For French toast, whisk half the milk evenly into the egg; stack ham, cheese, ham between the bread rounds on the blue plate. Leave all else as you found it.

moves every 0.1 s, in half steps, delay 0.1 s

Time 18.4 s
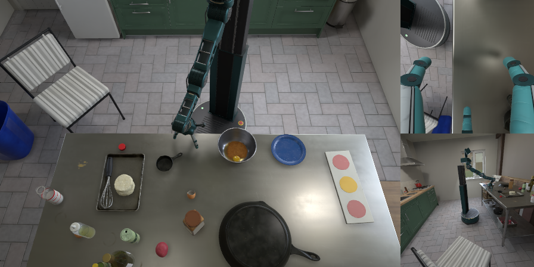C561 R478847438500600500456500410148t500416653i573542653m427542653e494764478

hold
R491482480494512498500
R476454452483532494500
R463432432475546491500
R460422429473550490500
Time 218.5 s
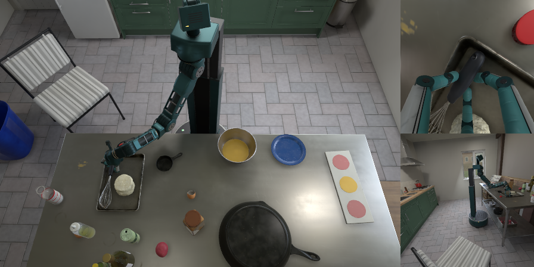C561 R372849393470595494595530499031t500472652i518511650m481511650e448817444

Rt500491500i510506501m490506501
Ri511506502m490506502
Rt500495501m492505502
Ri506503501m495503501
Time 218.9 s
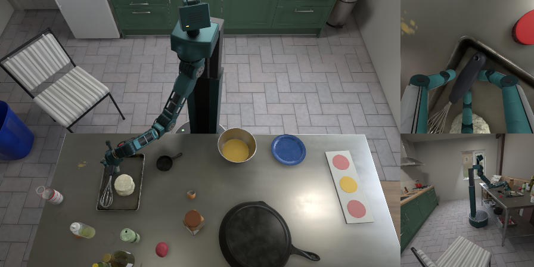C561 R372849393469595494595531499049t500464652i527515651m472516652e448817444

Ri505503501
R500502500i506503501
Ri506503501
Rt500499500
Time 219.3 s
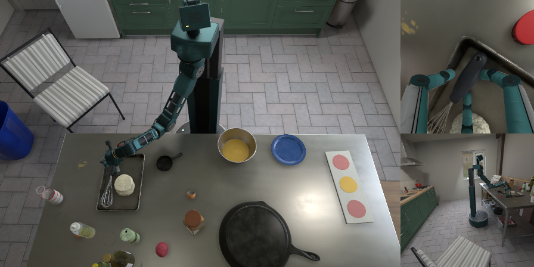C561 R372849393469595494595531499054t500464652i529517652m469518652e448817444

Ri506503501
R500482500
R500446500i506503502
R500414496498498499500t500494500i507504500m495503500
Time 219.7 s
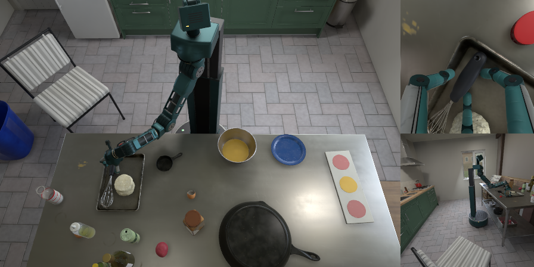C561 R372847393470595494595530499058t500463652i534520652m468518652e448817444

R505404489498496496500t500488500i508505500m490506500
R520416472500490496500t500484500i511506499m486508500
R543436447504486493500t500483500i513507500m484509500
R560458427509482494500t500483500i514508500m484509500
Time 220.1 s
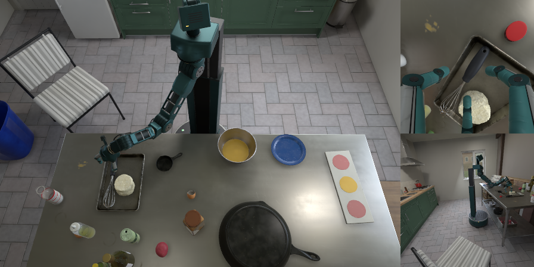C561 R375829389472596492596528504084t500449652i544525652m457525652e445811440

R567472417510482495500t500488500i511507500m488507500
R562480416510480495500t500493500
R551480423507478493500
R536482440504478490500
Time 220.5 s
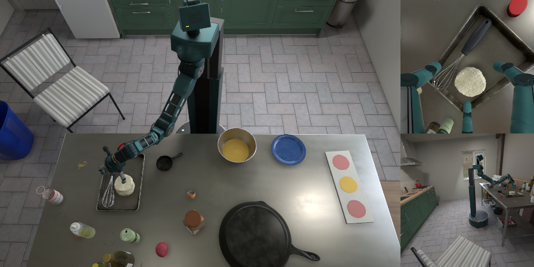C561 R388823372477597496595523519114t500435652i556533653m444533653e448802429

R521486459500484493500
R511492479499492494500
hold
hold
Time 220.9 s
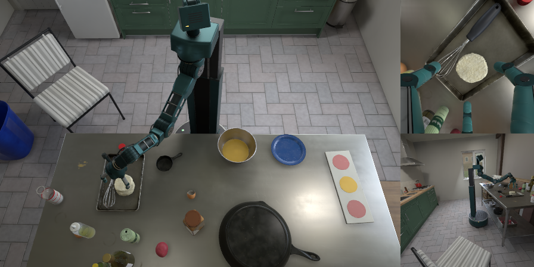C561 R392821365482598495594519528115t500434652i557533653m443533653e449796424

hold
hold
hold
hold
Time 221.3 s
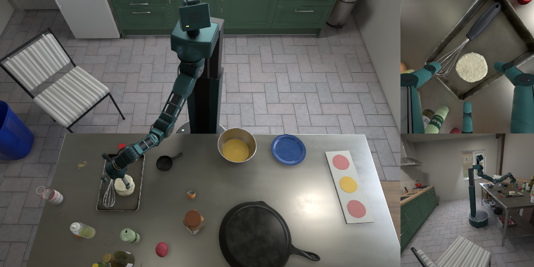C561 R392821365482598495594519528115t500434652i557533653m443533653e449796424

R498510499500512496500
R497520501500526488500
R497526501502534485500
R497526501502534482500
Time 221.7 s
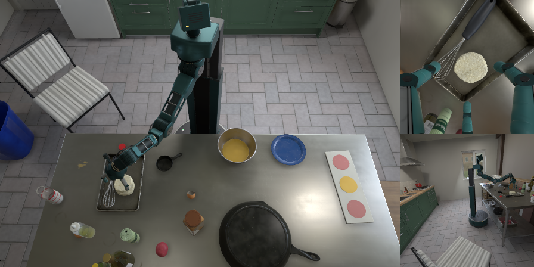C561 R392823365487599497598514517115t500434652i557533653m443533653e448794423

R497526501502534482500
R496530502502532485500
R499544502502524489500
R500556500500512496500
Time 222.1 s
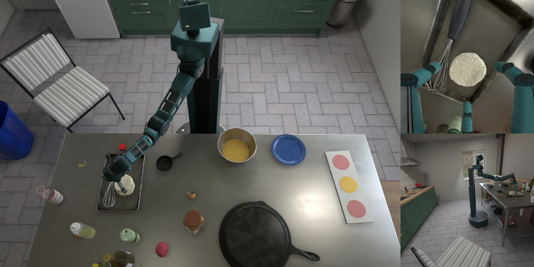C561 R392830365498600500600502494115t500434652i557533653m443533653e445783420

R500562500
R500556500
R502536501498500499500
hold
